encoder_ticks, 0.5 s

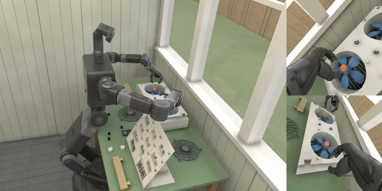R joints 90 49 -102 100 95 -42 -12, 481 -136 970, 0 0 -100, 49 87 0, 40, tips 15 20 124, 24 75 125, 7 75 125, -10 40 66, -21 39 59. L joints 48 56 -47 109 52 -69 30, 496 259 969, 0 0 -100, -97 25 0, 40, tips 15 -20 124, 24 -75 125, 6 -75 125, -10 -40 66, -22 -39 59. Torso joints 353. Base. Camera -201 -1441 2006, 28 79 -54, 95 -29 6
3074,2601,890,3191,3126,1574,1911,40,15,20,124,24,75,125,7,75,125,-10,40,66,-21,39,59,2590,2684,1508,3289,2643,1263,2387,40,15,-20,124,24,-75,125,6,-75,125,-10,-40,66,-22,-39,59,353,0,0,2048

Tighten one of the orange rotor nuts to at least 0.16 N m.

3028,2440,921,3063,3218,1545,1738,40,15,20,124,24,73,125,6,74,125,-10,40,66,-21,39,60,2539,2650,1487,3294,2498,1235,2562,40,15,-20,124,24,-75,125,6,-74,125,-10,-40,66,-21,-39,60,355,0,0,2048
